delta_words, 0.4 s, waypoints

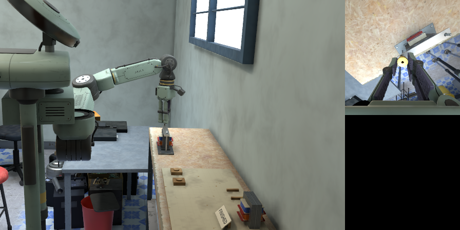R -12 410 1665, 0 100 0, -44 0 -90, 24. Base. Camera 531, 1 23 97, 100 -5 0

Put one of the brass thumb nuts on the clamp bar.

R down 8 close 4 B500500500
